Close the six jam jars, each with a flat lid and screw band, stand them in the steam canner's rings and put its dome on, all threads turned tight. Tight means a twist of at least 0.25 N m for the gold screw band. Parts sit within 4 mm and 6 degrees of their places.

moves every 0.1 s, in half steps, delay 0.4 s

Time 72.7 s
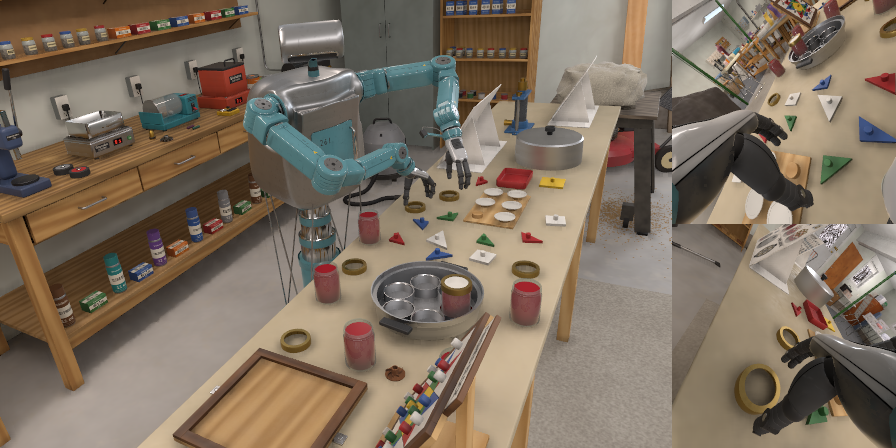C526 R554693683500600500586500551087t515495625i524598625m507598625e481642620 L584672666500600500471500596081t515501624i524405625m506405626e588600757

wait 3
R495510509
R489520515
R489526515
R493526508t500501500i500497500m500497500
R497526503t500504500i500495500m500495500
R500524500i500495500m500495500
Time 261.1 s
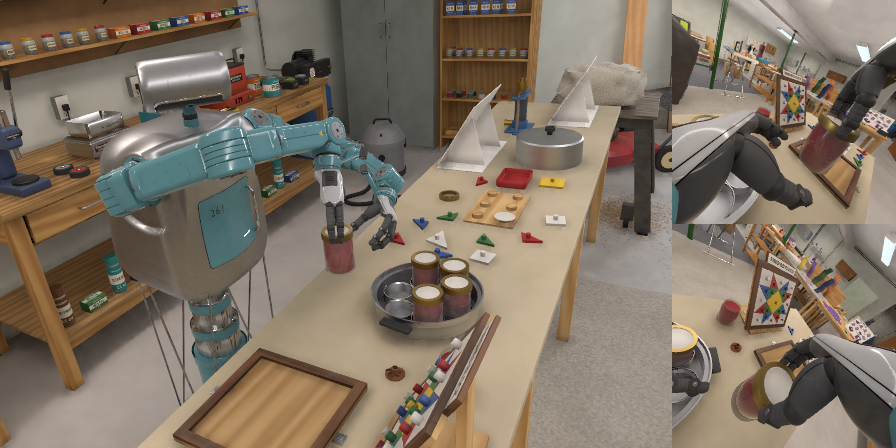C526 R491639522500600499514499401065t515506624i524586625m506587626e438580495 L504657546435557449438500579078t515500625i524407626m506407625e494632657

R549510503501404498500e477518448 L533536555552494441500
R549510503503404499500e480524452 L523528539539496456500
R552510502502406501500e482532458 L514520523523498474500
R553508504503406499500e494540473 L506508508510500488500
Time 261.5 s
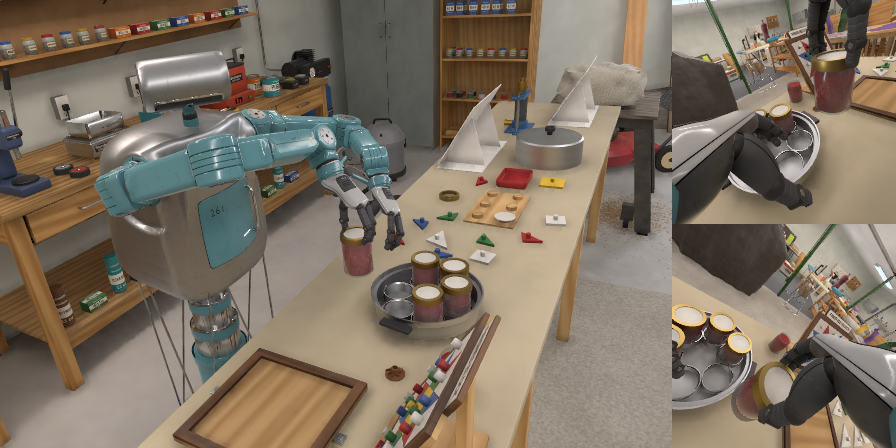C526 R500641523500600499567499425065t515506624i524586625m506587626e435581489 L513666560472593476435500576078t515500624i524407626m506407625e495622661

R551508504503408499500e499546483
R547506503503414497500e513550500
R541506503503428497500e519550512 L500500500
R530504503503446497500e521538519
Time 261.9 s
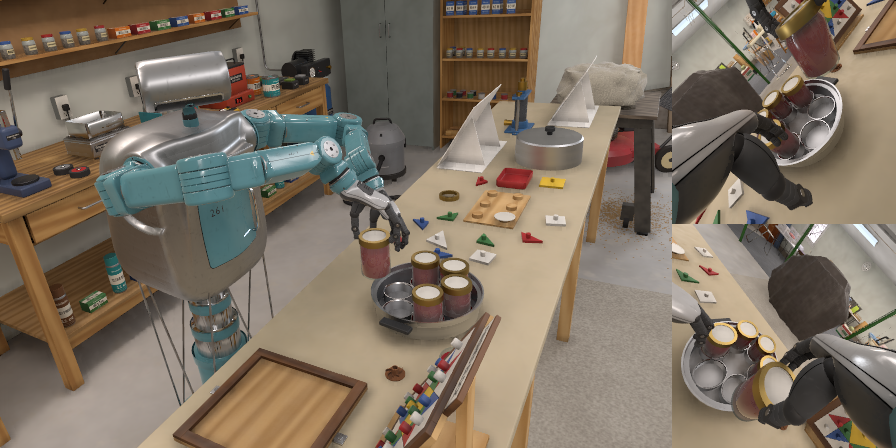C526 R510644523499600499599500484065t515506624i524586625m506587626e431586480 L519672568499600499432500573078t515500624i524407626m506407625e496620660

R518502504501464498500
R508498501501482498500
hold
R500496500
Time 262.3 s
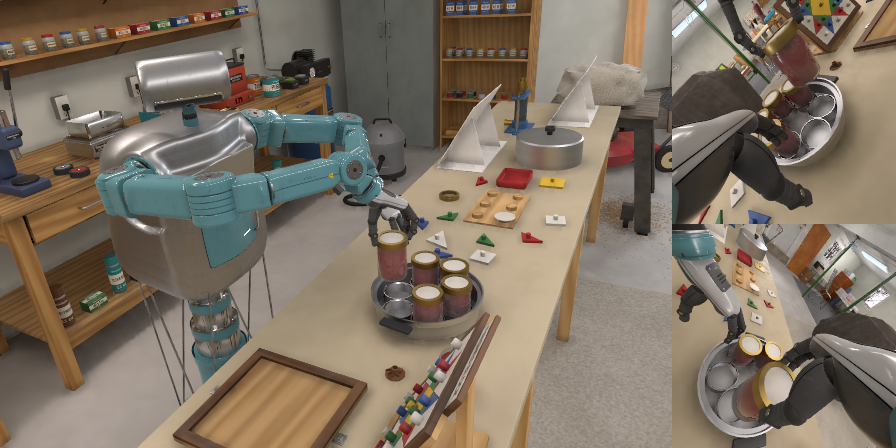C526 R519646524500600501592500540065t515506624i524586625m506587626e433596479 L519672568500600500432500574078t515500625i524407626m506407625e496620660

hold
hold
hold
hold
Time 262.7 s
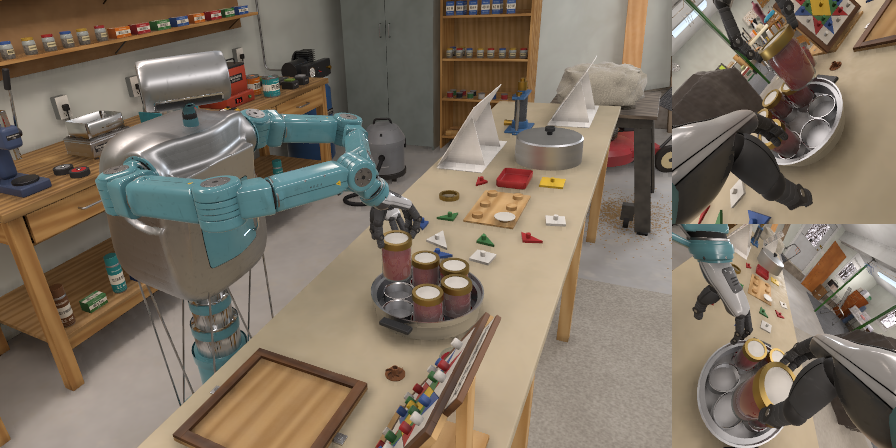C526 R521647524501600501586499551065t515506624i524586625m506587626e435599481 L519672568500600500433500574078t515500624i524407626m506407625e496620660

R499496497
hold
hold
hold
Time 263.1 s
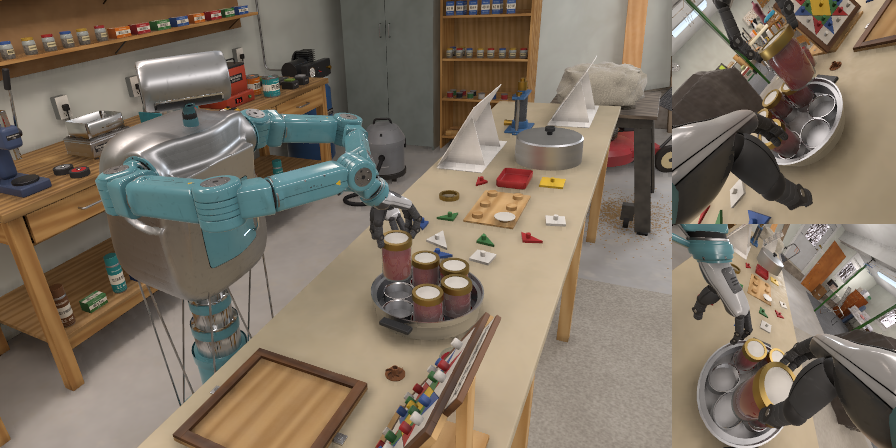C526 R521647524501600501586499551065t515506624i524586625m506587626e435599481 L519672568500600500433500574078t515500624i524407626m506407625e496620660

R499514502497500501500
R501532504
R501544504
R499544502
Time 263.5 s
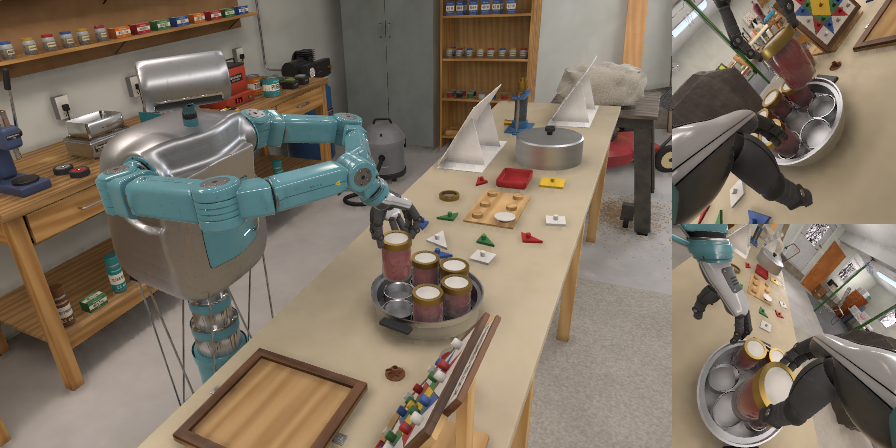C526 R521647524501600501586499551065t515506624i524586625m506587626e435599481 L519672568500600500433500574078t515500624i524407626m506407625e496620660

R499544502
R499546502
R500546500498500499500
R498546499
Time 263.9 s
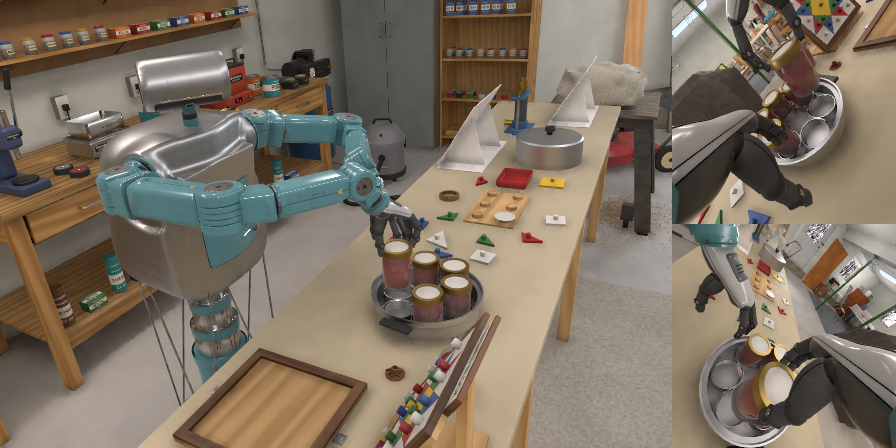C526 R521655524500600500586500551065t515506624i524586625m506587626e436604482 L519672568500600500432500574078t515500624i524407626m506407625e496620660

R498540499e501516503
R499532502e503512505
R499516502t501536494e501506503
R500504500e500502500
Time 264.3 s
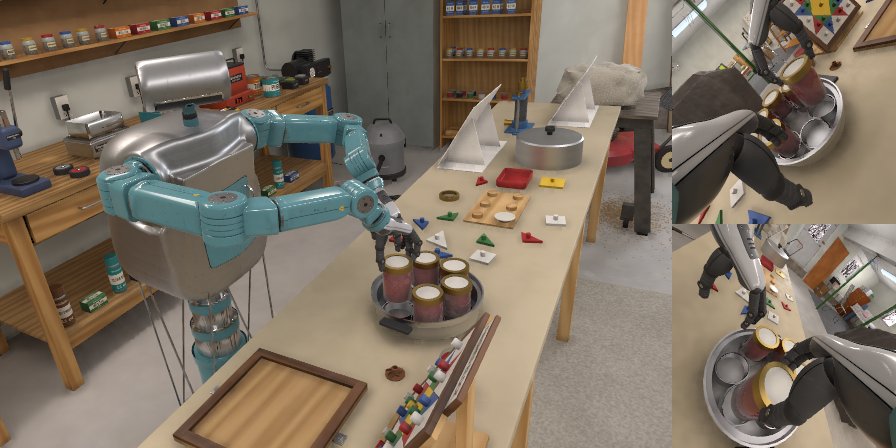C526 R521664524500600499586500551065t515506624i524586625m506587626e436608482 L519672568500600500433500574078t515500624i524407626m506407625e496620660

hold
hold
hold
hold
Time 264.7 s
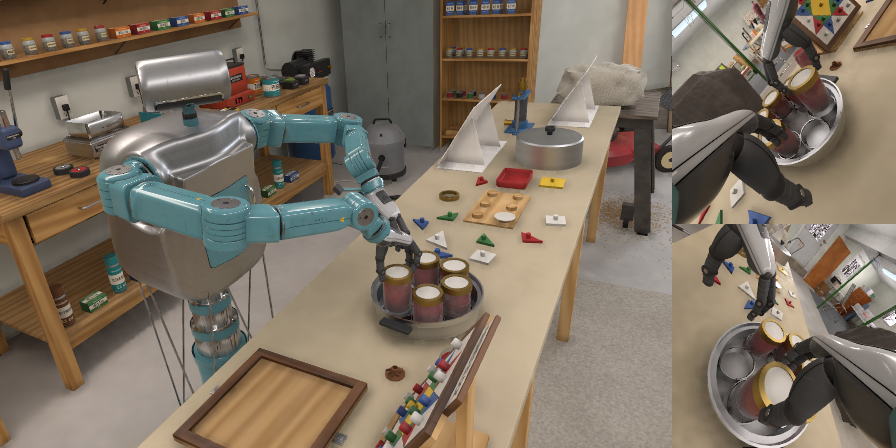C526 R521670525500600499586500551065t515506624i524586625m506587626e436611483 L519672568500600500433500574078t515500624i524407626m506407625e496620660

R500502500
R500506500
R500508500
R500508500
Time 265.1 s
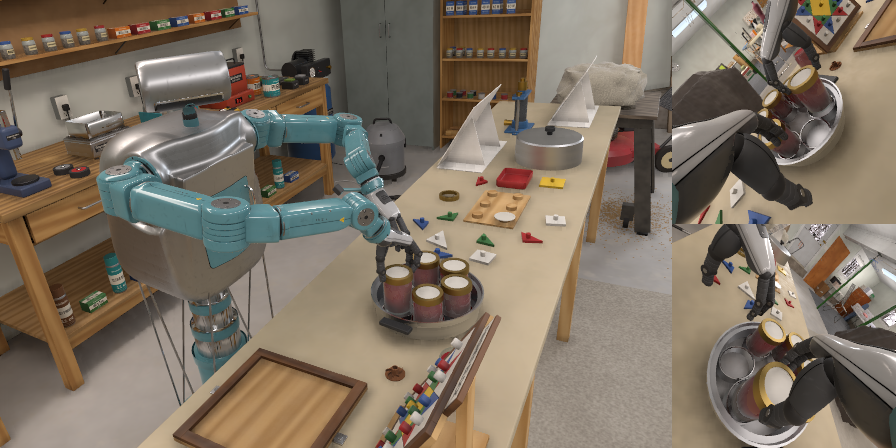C526 R521670524500600499586500551065t514506624i524586625m506587626e436611483 L519672568500600500433500574078t515500624i524407626m506407625e496620660

R498508499
R497508501502500501500
R500508500
R500508500
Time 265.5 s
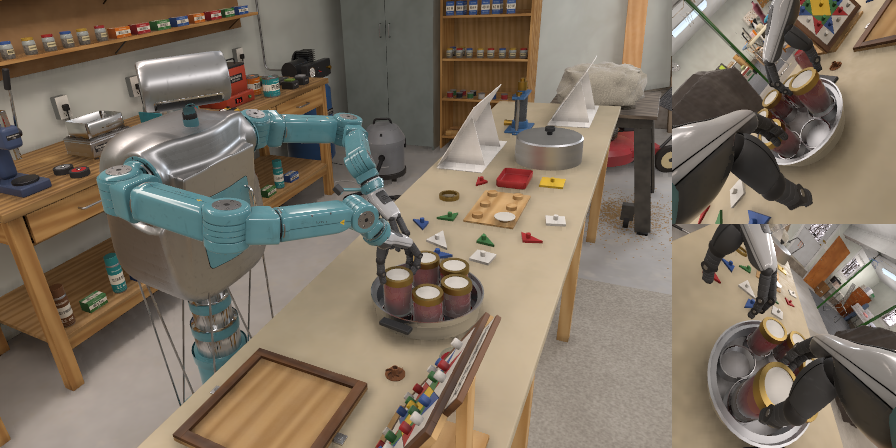C526 R521672524500600499586500551065t514506624i524586625m506587626e436612483 L519672568500600500433500574078t515500624i524407626m506407625e496620660

R499508502
R500508500
R500508500
R500506500
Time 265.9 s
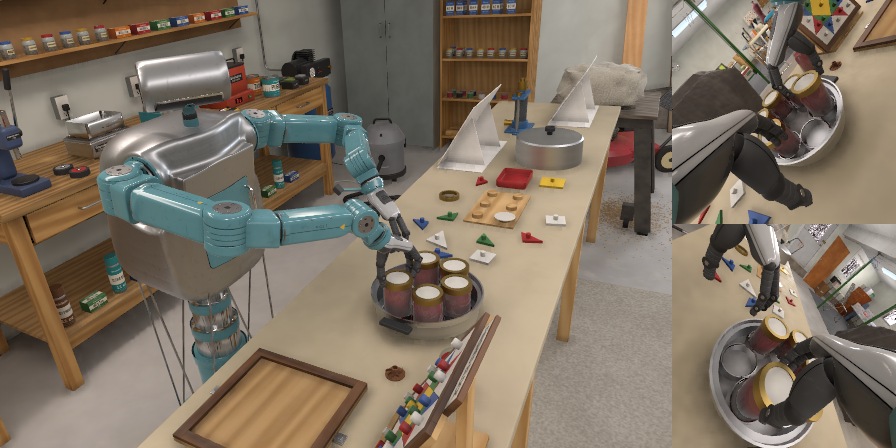C526 R521674524500600500586500551065t514506624i524586625m506587626e436614483 L519672568500600500432500574078t515500624i524407626m506407625e496620660

R500506500
R500506500
R499504502
R499502502
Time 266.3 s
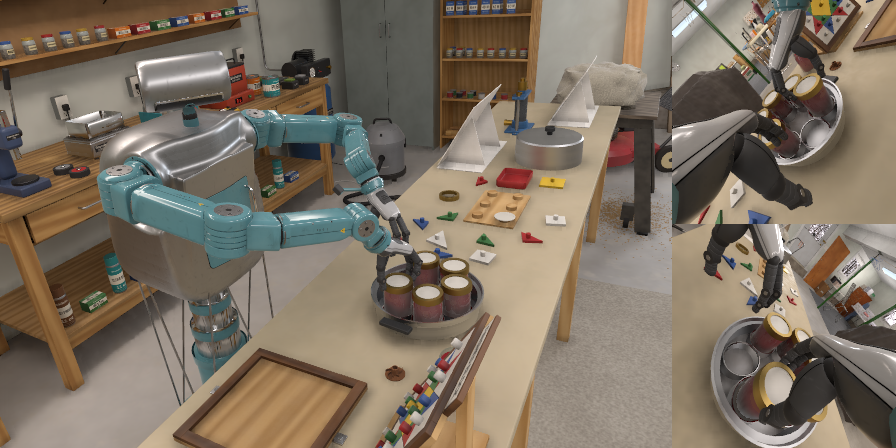C526 R521676524500600500586500551065t514506624i524586625m506587626e436615484 L519672568500600500433500574078t515500624i524407626m506407625e496620660

R500500500
hold
R498500499
hold
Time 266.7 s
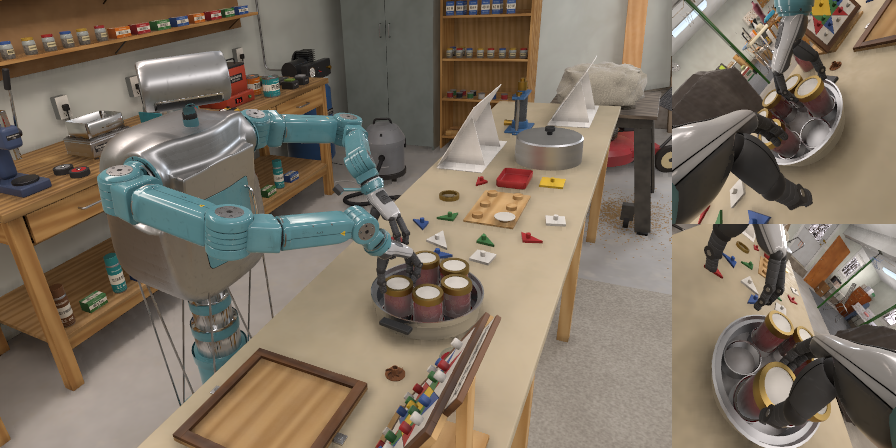C526 R521678525500600500586500551065t514506624i524586625m506587626e436616484 L519672568500600500433500574078t515500624i524407626m506407625e496620660

hold
R501502498t502531496i498484499m500485497
Rt501513499i499493500m500494499
R500500500t500499500i500501500m500501500
Ri500501500
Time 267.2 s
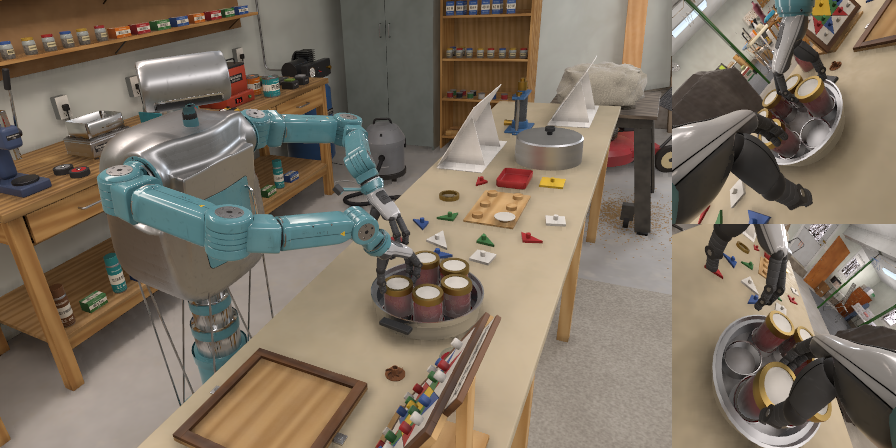C526 R521678525500600500586500551065t514506624i524586625m506587626e436616484 L519672568500600500433500574078t515500624i524407626m506407625e496620660

Rt500499500i500502500m500502500
Rt500499500i500502500m500502500
Rt500496500i500504500m500504500
Rt500492500i500507500m500507500
Rt500495500i500504500m500505500
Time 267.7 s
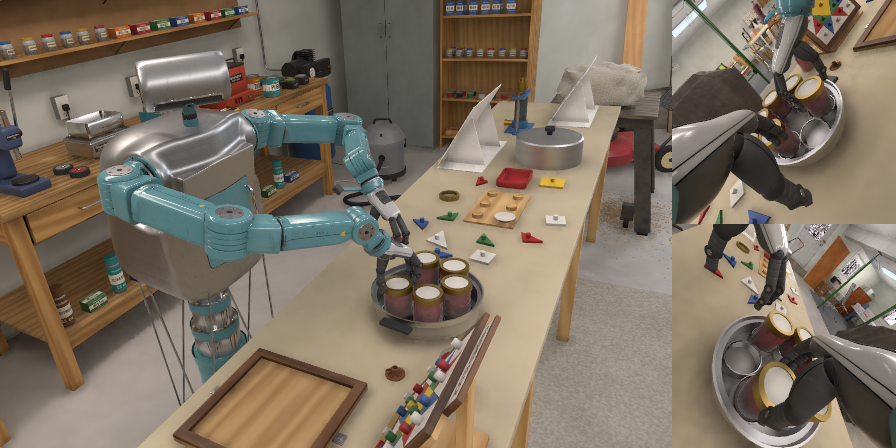C526 R521678525500600500586500551070t515504624i524589625m506590626e436616484 L519672568500600500433500574078t515500624i524407626m506407625e496620660

Rt500499500m500501500
R500498500 Lt500502500i500497500m500497500
R500480500 L499498483500496500500t500505500i500495500m500495500
R499458497i500501500m500500499 L496494459500494500500
R490450480 L495490429500490500500e526504426
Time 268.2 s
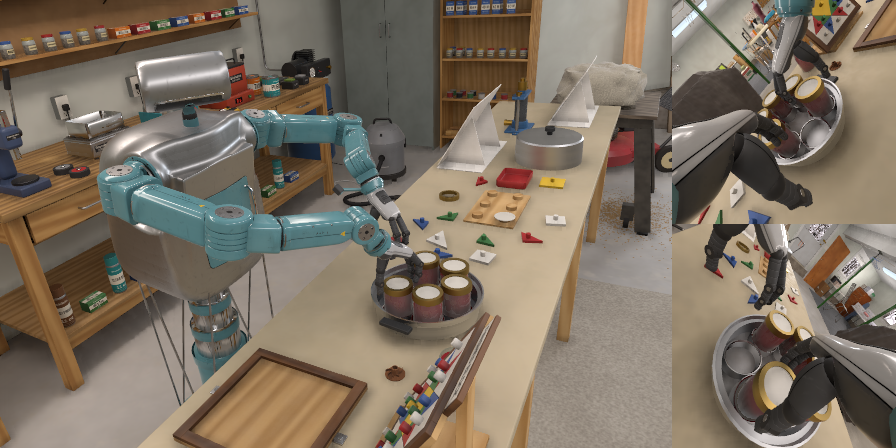C526 R521678525500600500586500551083t515497624i524594625m506596626e436616484 L519672568500600500433500574078t515500624i524407626m506407625e496620660

R476456457m500501500 L496488408502486501500
R461468431e457474438 L496486396503484499500
R449482410e445484430 L495486391501484498500
R443492402e435494429 L493486391501484498500
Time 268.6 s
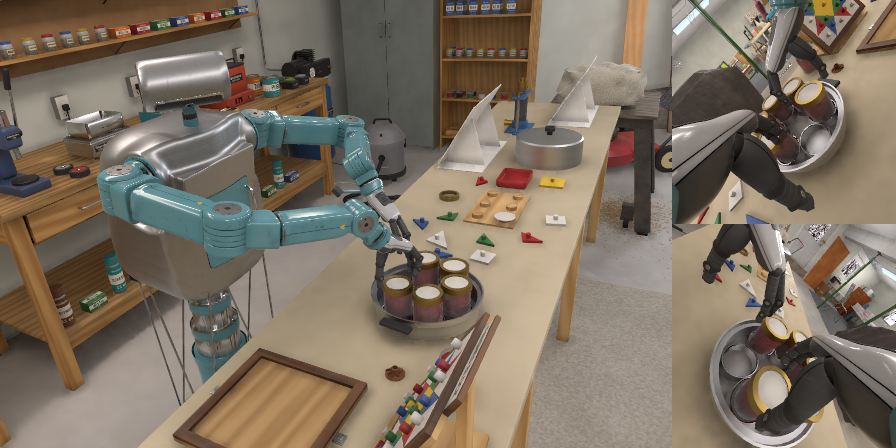C526 R521673524500600500586500551080t515499624i524594625m506594625e436614483 L518671563500600500430500572087t515505624i524402626m506402625e497621656

R441494401e432498436 L492484393498484499500
R442494400e430500442 L492486393498484499500
R444492400e430500448 L495484391499484497500
R443494402e434502456 L494486395501486498500
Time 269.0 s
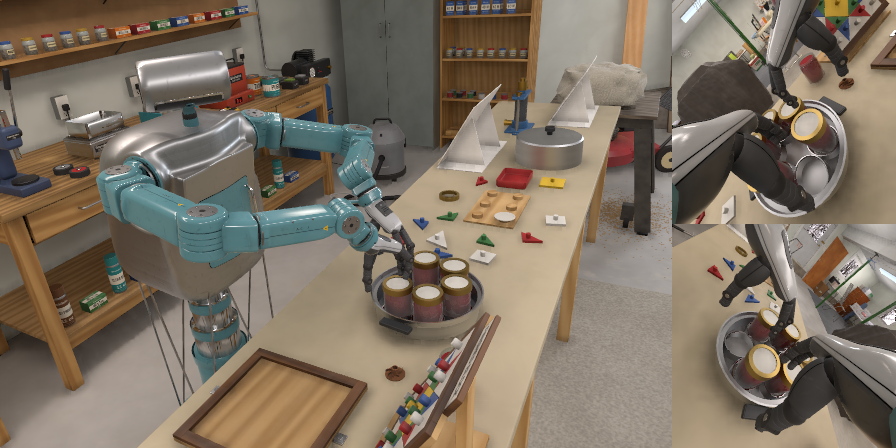C526 R512667509500600500586500550081t515499624i524595625m506595626e428609471 L517668541500600501423499563088t515505624i524402626m506402625e502622633

R444492400e436502463 L496486402500486500500
R444492400e436502469 L495488423498488499500
R443492402e439502474 L497492444499492497500
R444494405e446500479 L500496468
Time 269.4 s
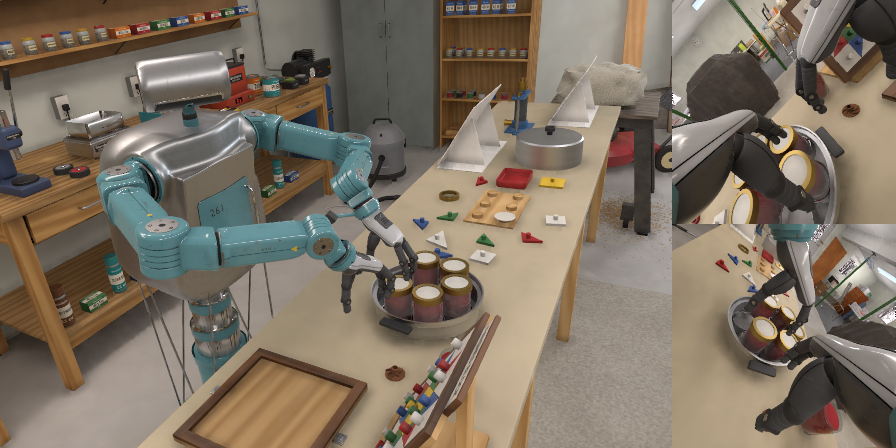C526 R500665488500600500586500551081t515499624i524595625m506595626e413609459 L516665519500600501416499554088t515505624i524402626m506402625e500621608

R449494410
R459494426
R471494447
R482498471
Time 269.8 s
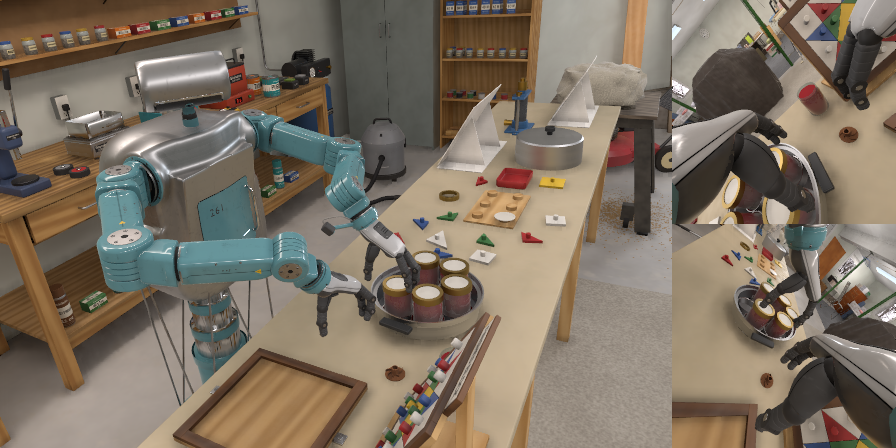C526 R488664467500600500586500551081t515499624i524595625m506595626e399610452 L515663504500600501412499547088t515505624i524402626m506402625e493618590

R494500487
hold
hold
hold
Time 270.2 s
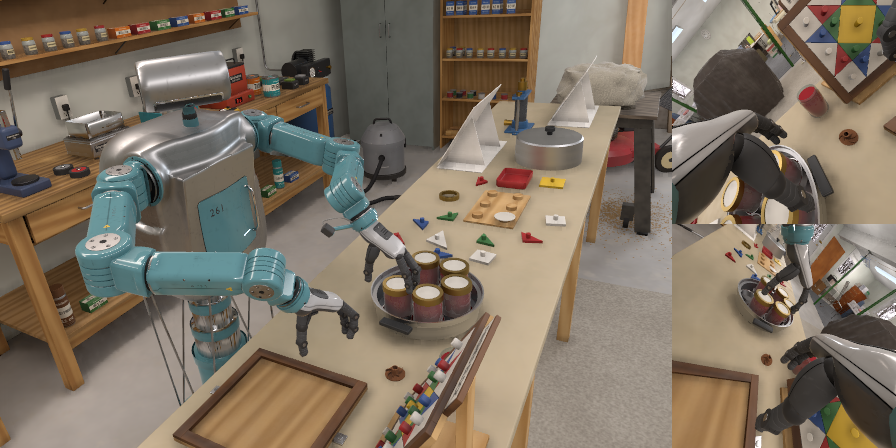C526 R480663453500600500586500551081t515499624i524595625m506595626e391610449 L515663503500600500412500548088t515505624i524402626m506402625e492618589

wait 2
B501506506
B503517518
B505531533
B507543546
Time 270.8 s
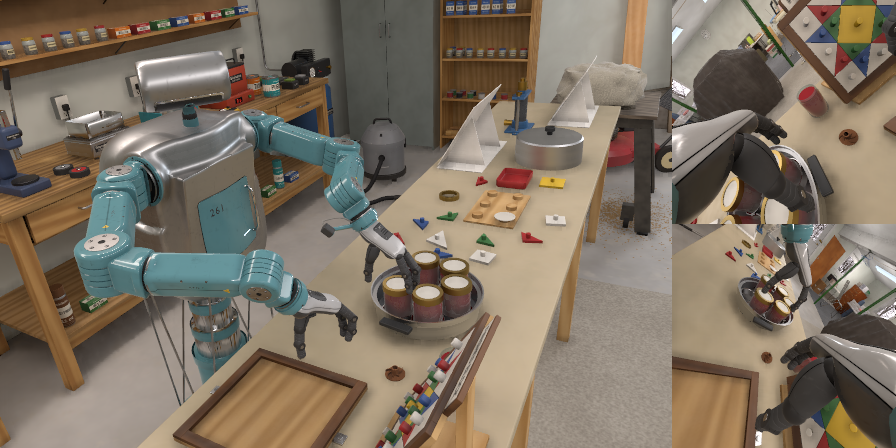C526 R480663453500600500586500551081t515499624i524595625m506595626e391610449 L515663503500600500412500548088t515505624i524402626m506402625e492618589

B508552556
B509558562
B508560564
B508557562
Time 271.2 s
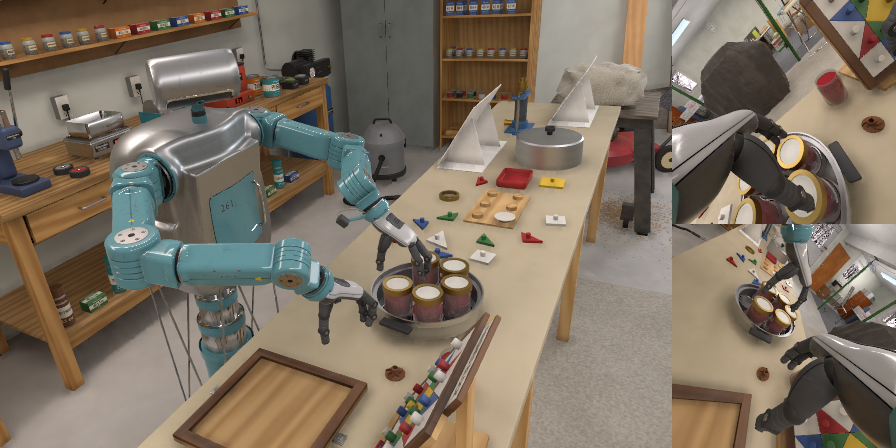C526 R498663471500600500581500558081t515499624i524595625m506595626e410610460 L529663525500600501408500539088t515505624i524402626m506402625e498618608

B507551556
R497500497 B506543546
B505532534
B503518520
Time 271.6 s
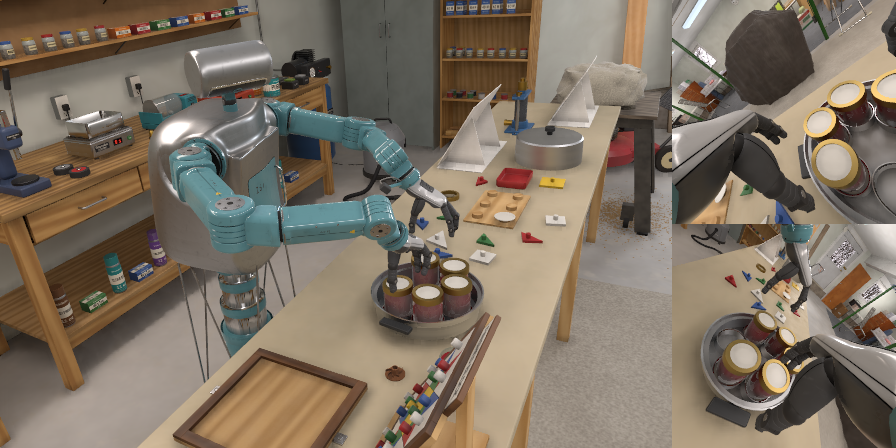C526 R529663511499600500570500571081t515499624i524595625m506595626e439610481 L550663569500600500403500523088t515505624i524402626m506402625e505618640

B502507509
B506508511
B513518524
B519531539
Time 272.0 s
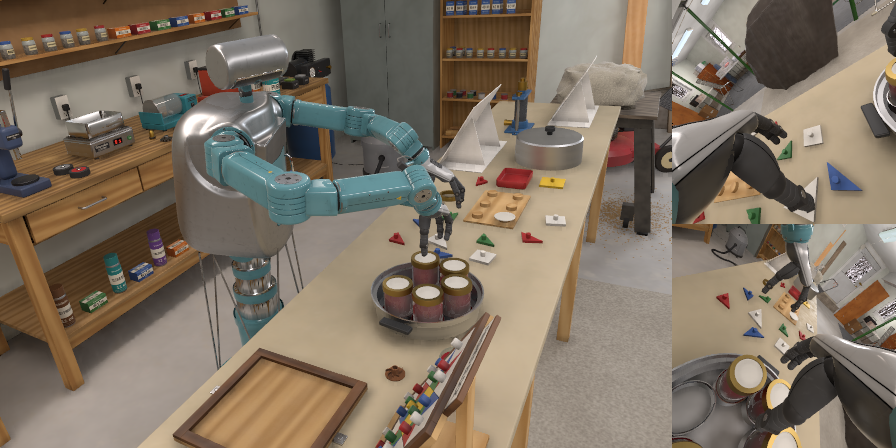C526 R547663545499600499561501580081t515499624i524595625m506595626e465610506 L561663605500600500401500511088t515505624i524402626m506402625e507618673

B524542550
B528549558
B530553562
B530553563
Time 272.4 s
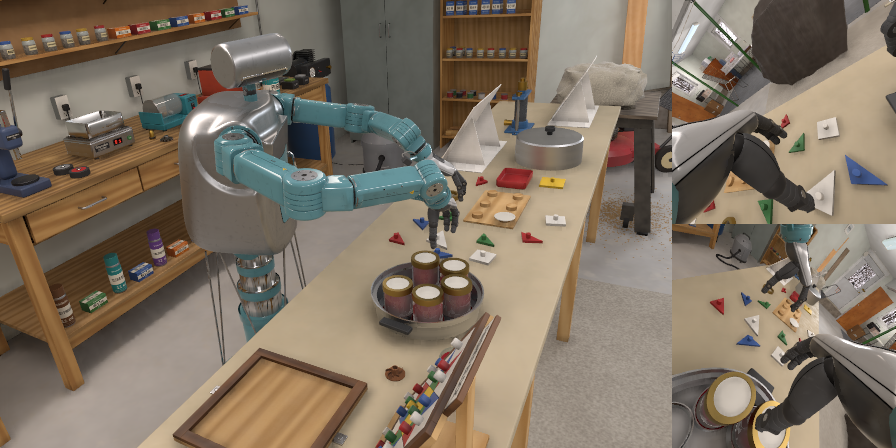C526 R555663557500600500556500583081t515499624i524595625m506595626e474610513 L565663617500600501400500505088t515505624i524402626m506402625e508618682

B528550560
B525543553
B520535543
B514525530
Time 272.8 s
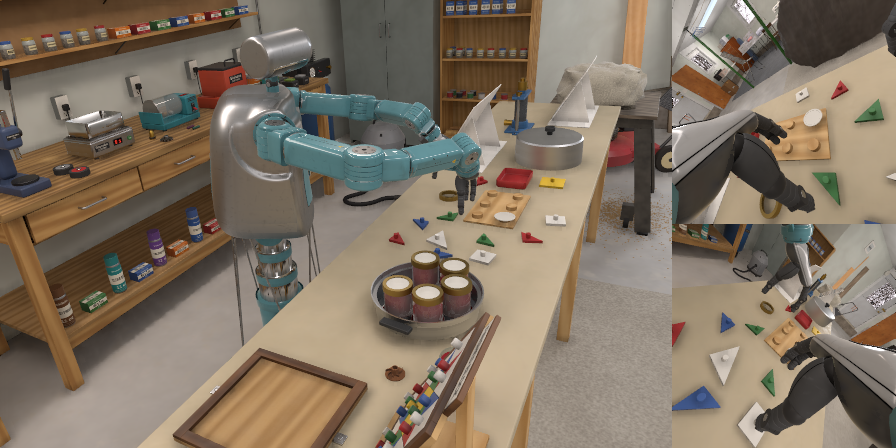C526 R580663605499600500540500591081t515499624i524595625m506595626e506610545 L579663667500600501401500487088t515505624i524402626m506402625e510618718

B508513516
hold
hold
hold
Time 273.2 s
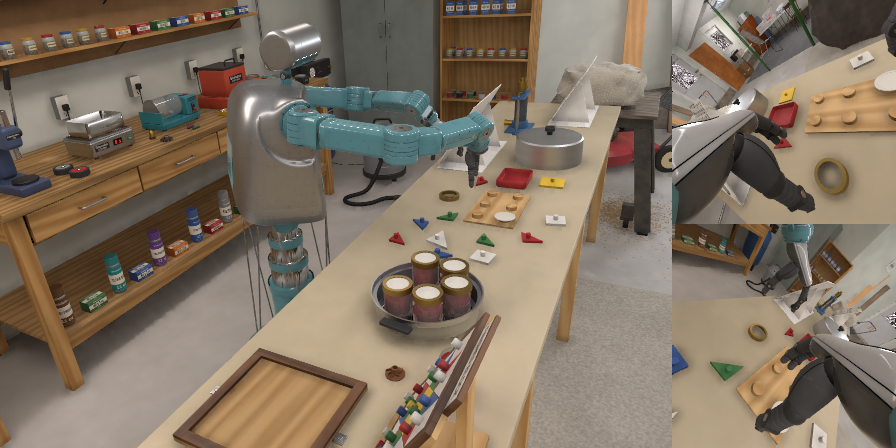C526 R593663649499600499526501597081t515499624i524595625m506595626e531610581 L583663710500600500404500472088t515505624i524402626m506402625e507618752

hold
hold
hold
hold
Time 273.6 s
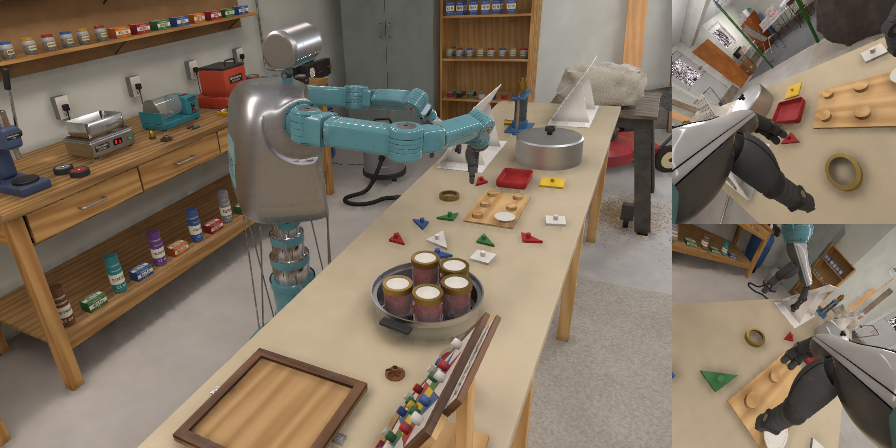C526 R594663653500600500525500597081t515499624i524595625m506595626e534610587 L583663713500600501404500471088t515505624i524402626m506402625e506618757

hold
L504524495500510500500
L506550487500520500500
L509580480500530500500
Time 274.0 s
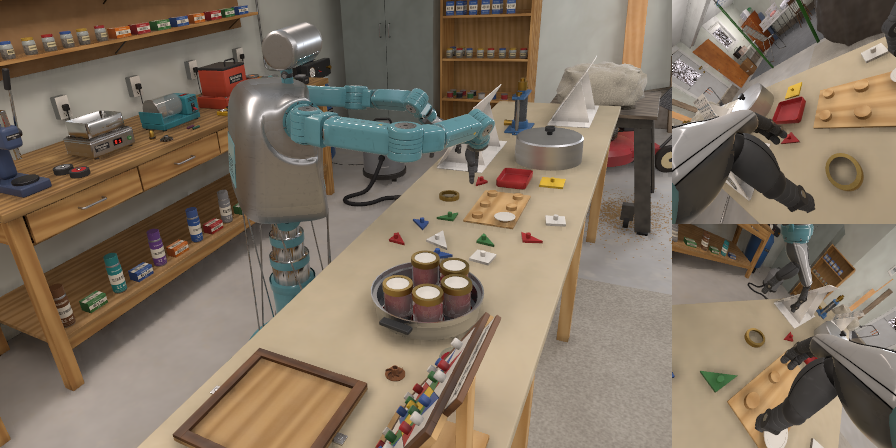C526 R594663653500600500525500597081t515499624i524595625m506595626e534610587 L583663714500600501404500471088t515505624i524402626m506402625e506618757

L511594478498534499500
L508592482498528499500
L504580489500518500500
L502564494
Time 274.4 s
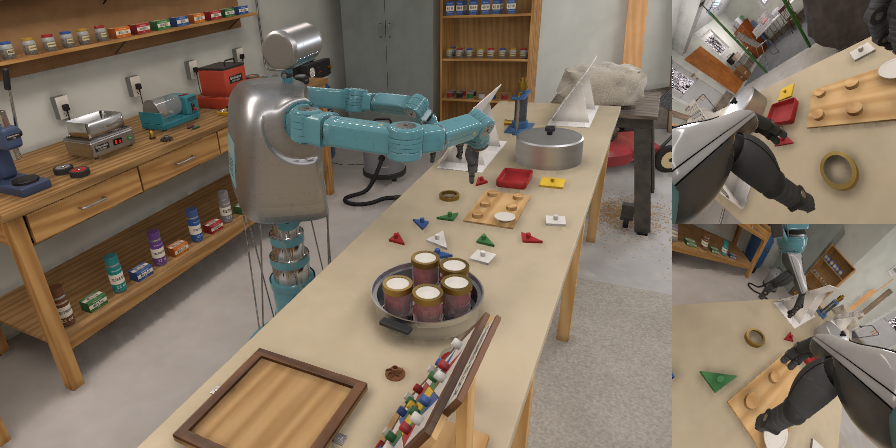C526 R594663653500600500525500597081t515499624i524595625m506595626e534610587 L584673711500600501401500483088t515505624i524402626m506402625e505623756

L501548498498504499500e497516489
L500528500
hold
hold
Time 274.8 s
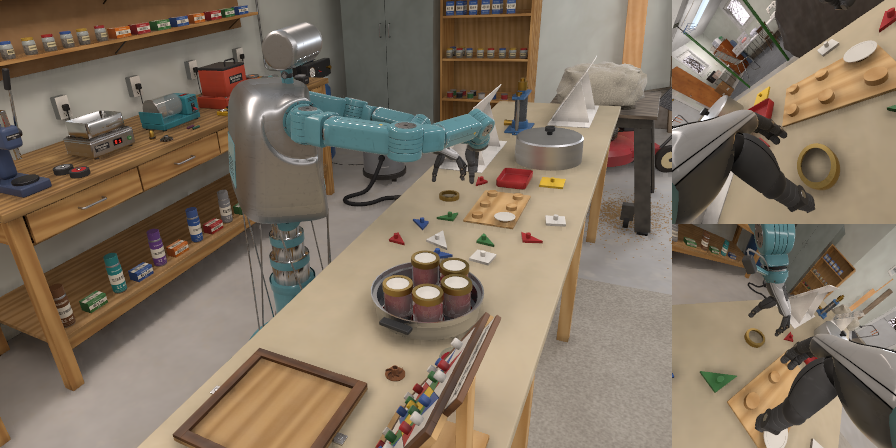C526 R594663653500600500525500597081t515499624i524595625m506595626e534610587 L585688709499600500400499497088t515505624i524402626m506402625e504629753

hold
hold
L502508488503500499500
L501518477
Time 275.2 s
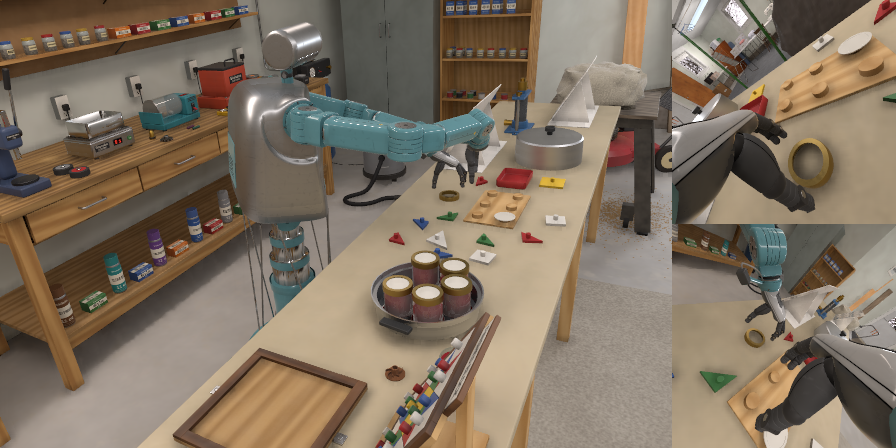C526 R594663653500600500525500597081t515499624i524595625m506595626e534610587 L585693708500600500400500498088t515505624i524402626m506402625e503632752

L501526477
L502526488t500498500i500501500m500503500
L501526496t500495500i500503500m500505500
L499524497m500505500
L500516500t500496500i500503500m500505500
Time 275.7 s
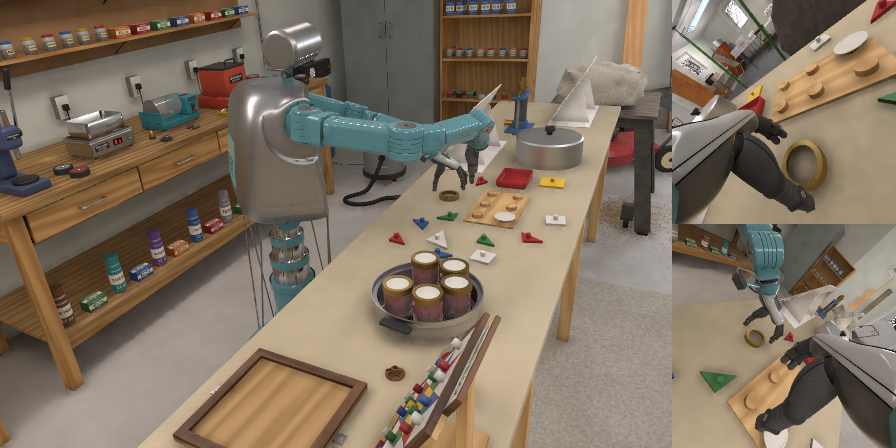C526 R594663653500600500525500597081t515499624i524595625m506595626e534610587 L586696705500600501400500499088t515505624i524402626m506402625e503633748

Lt500496500i500503500m500505500
Lt500496500m500505500
Lt500496500i500503500m500505500
Lt500496500i500503500m500505500
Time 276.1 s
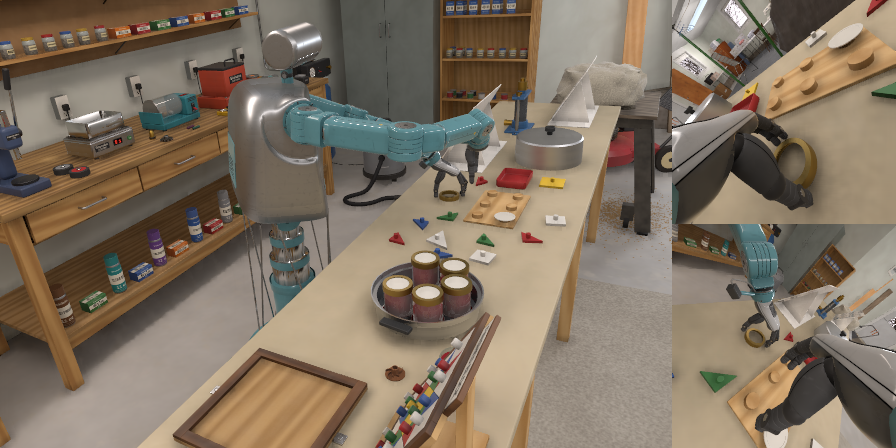C526 R594663653500600500525500597081t515499624i524595625m506595626e534610587 L586701705500600501400500498079t515500625i524405626m506407625e503635745

Lt500501500m501500500
Li500503500
Lm500499500
Li500503500
Li500503500
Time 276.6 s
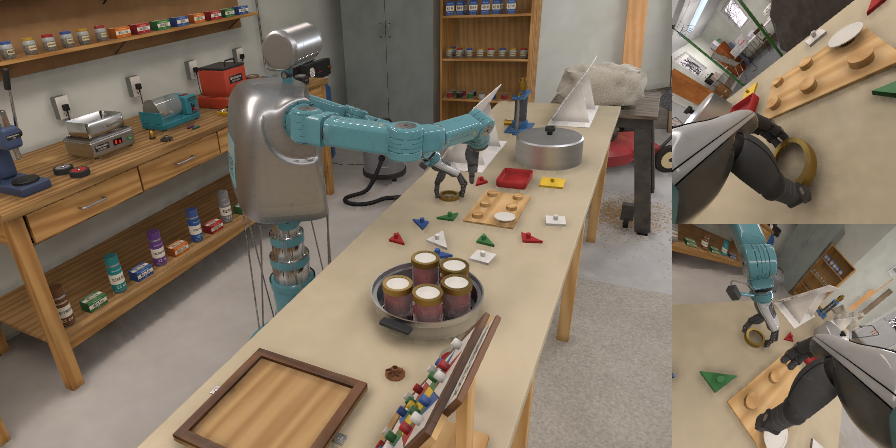C526 R594663653500600500525500597081t515499624i524595625m506595626e534610587 L586701705500600501400500498071t515496625i524409626m506412625e503635745

hold
Li500498500
Lt500486500i499504500m500507499
Lt501473498i499511499m500513498
Lt502464496i499517499m500517497
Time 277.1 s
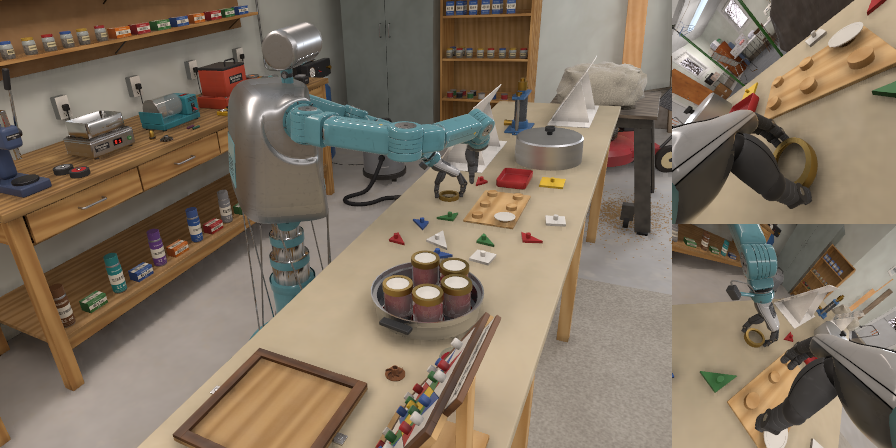C526 R594663653500600500525500597081t515499624i524595625m506595626e534610587 L586701705500600501400500498071t515498625i524413626m506411625e503635745

Lt502467496i499517499
L501500498t502465494i498519498m499519496
hold
hold
Lm500518497
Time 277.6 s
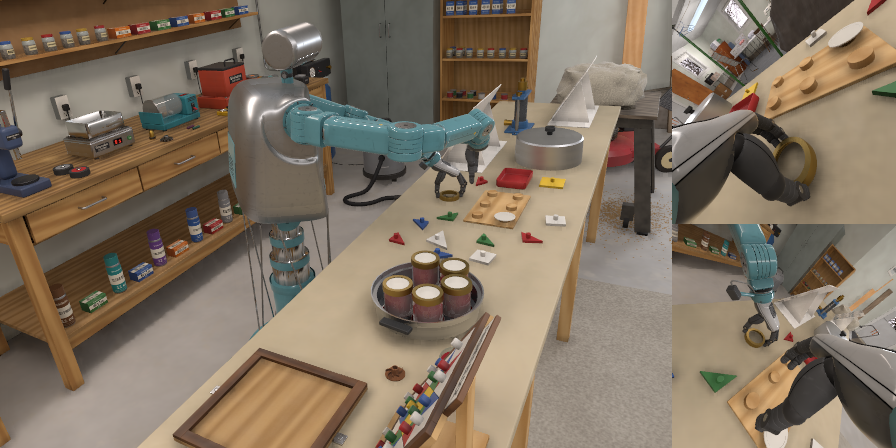C526 R594663653500600500525500597081t515499624i524595625m506595626e534610587 L586701705500600501400500498066t515494625i524413625m506413625e503635745

hold
R505504497500512500500 L500488500
R514510494500532500500 L500466500
R525518487500554500500 L502446501
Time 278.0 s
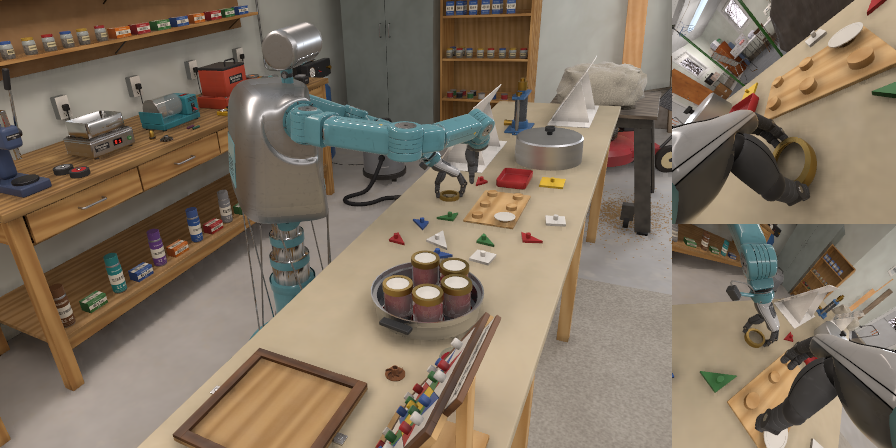C526 R594663653500600500525500597081t515499624i524595625m506595626e534610587 L586701704500600501400500498066t515494624i523413625m505414625e503635745

R535526484500576500500 L502436501
R541530484500588500500 L501436498
R543530484500592500500 L500446500
R543530482500592500500e511510518 L499462502e506476513
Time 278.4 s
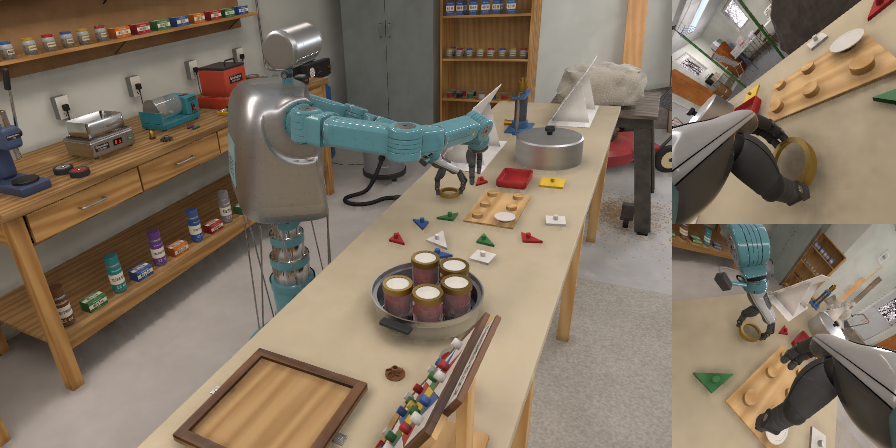C526 R596664652500600500539500592081t515499624i524595625m506595626e534610586 L586696704500600501400500499066t515494624i523414625m506414625e503634746

R544532480499596497500 L500480500
R547534479499600497500
R548534482499602497500
R545538483498596499500
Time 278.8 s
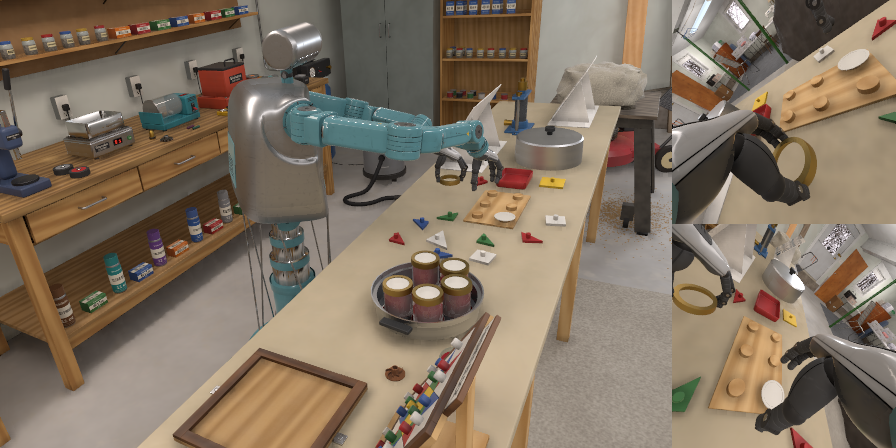C526 R604670649499600500585501552081t515499624i524595625m506595626e533609585 L586684704500600501400500498066t515494624i523414625m506414625e505629750

R534550486498578499500
R525556489498556499500
R513554494498530499500e508524549
R503544497498512499500
